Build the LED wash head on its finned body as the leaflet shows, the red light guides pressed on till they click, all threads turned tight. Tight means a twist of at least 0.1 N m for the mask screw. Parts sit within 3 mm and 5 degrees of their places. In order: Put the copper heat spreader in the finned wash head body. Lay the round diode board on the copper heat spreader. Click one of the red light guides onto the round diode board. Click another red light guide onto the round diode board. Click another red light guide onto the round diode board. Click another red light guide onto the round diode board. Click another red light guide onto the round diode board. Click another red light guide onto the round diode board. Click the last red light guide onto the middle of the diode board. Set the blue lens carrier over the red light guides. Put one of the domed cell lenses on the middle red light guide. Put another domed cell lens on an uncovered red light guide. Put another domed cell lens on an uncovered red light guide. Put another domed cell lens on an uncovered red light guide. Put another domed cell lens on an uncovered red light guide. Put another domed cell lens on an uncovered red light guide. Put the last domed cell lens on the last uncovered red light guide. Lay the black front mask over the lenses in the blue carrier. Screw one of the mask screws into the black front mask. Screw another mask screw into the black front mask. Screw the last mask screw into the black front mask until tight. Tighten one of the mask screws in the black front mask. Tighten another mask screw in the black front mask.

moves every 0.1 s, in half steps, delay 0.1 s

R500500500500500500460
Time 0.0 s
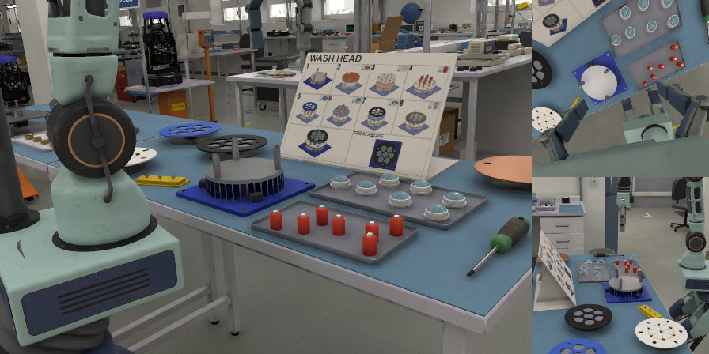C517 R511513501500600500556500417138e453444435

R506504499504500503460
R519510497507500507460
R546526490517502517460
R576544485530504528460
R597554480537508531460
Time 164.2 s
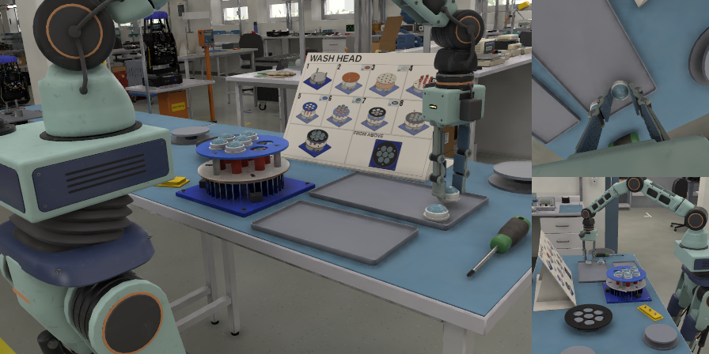C517 R587576481500600500589500546037e515460466

R435428533500486500500
R433426535500486502500
R431428535499484504500
R429434536500484502500
R420452539500482502500
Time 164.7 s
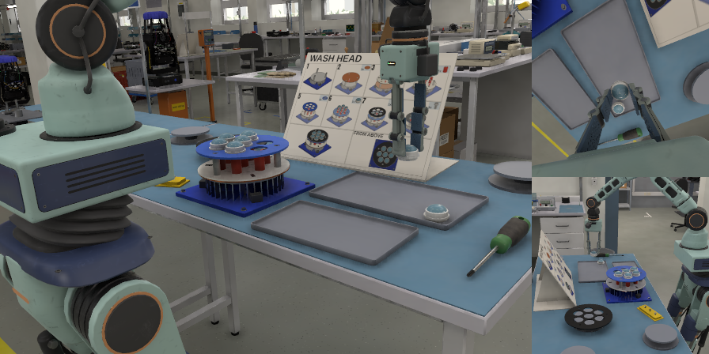C517 R569557491501600500582499558037e500440468

R413470544500480502500
R411488545500480502500
R409496547500478502500
R409500547500478502500
R409500545500480502500
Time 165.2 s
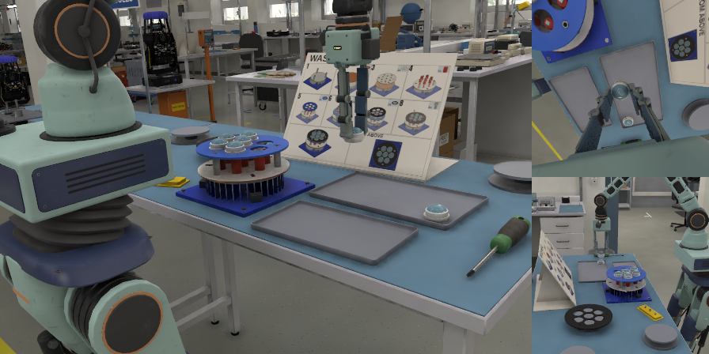C517 R544551503501600500569499573037e485427469

R407500547500480502500
R409500547500480500500
R406502548500478502500
R407500547500478502500
R411500543500480502500
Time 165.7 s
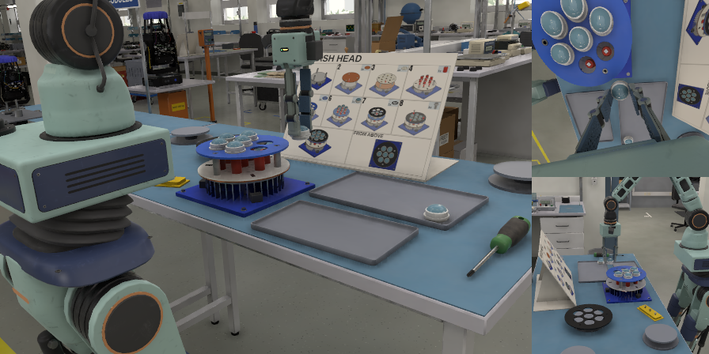C517 R518552516501600499553500585037e473422471

R418502540502482500500e465490514
R440508532502486500500e475496514
R467512516500492502500
R487510506
hold
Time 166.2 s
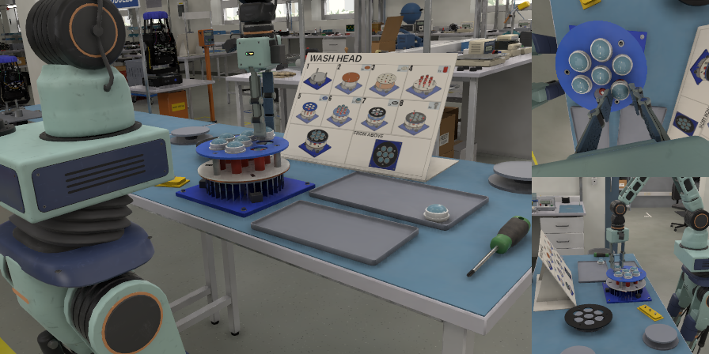C517 R502553524500600499541500591037e466420475

hold
hold
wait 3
R500504500
R500508500
R500512500
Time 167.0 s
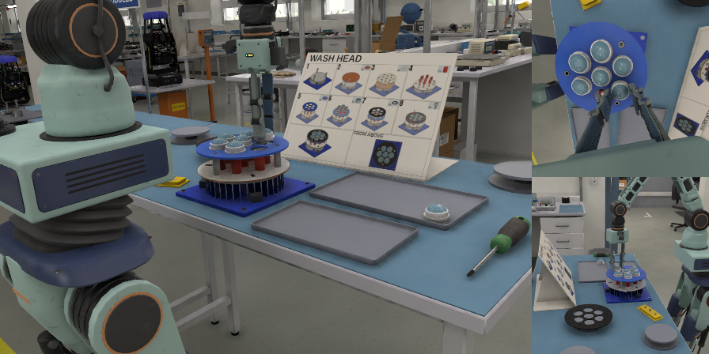C517 R502554524500600500542500591037e467420475

R500512500
R500510500
R500508500
hold
hold
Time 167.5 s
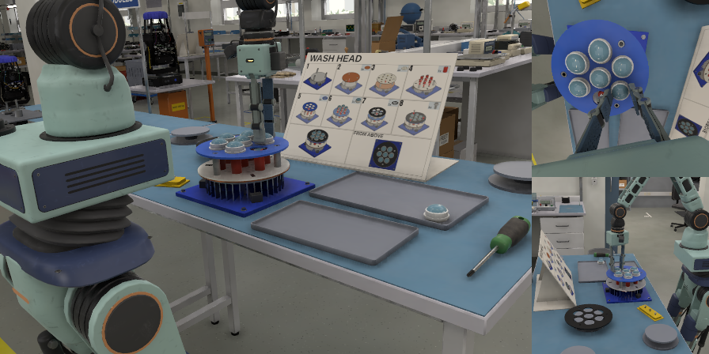C517 R502557524500600500542500591037e468421476

R500502500500500500500
R500502500500500500510
R500502500500500500507
R500502500
hold
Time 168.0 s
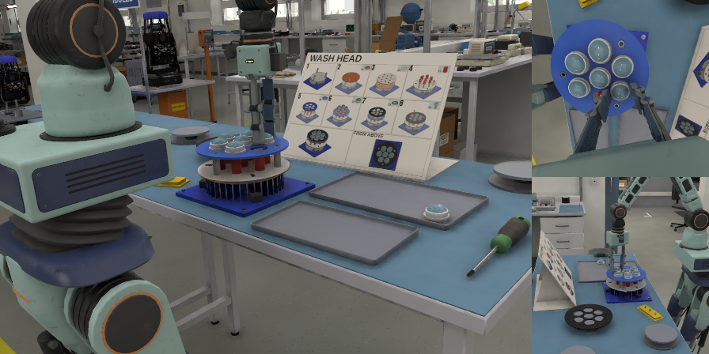C517 R502557524500600500542500591044e468421476

R505486497500500500504
R514462490
R531456475500504500500
R554476457500508500500
R573494444500510500500
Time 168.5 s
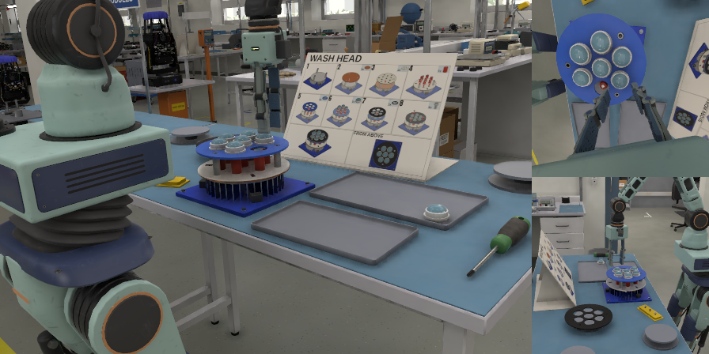C517 R507550520501600500543500590048e466419472

R579500441500510500500
R580500439500510500500
R580500437500510500500
R578500439500510500500
R580500437500510498500
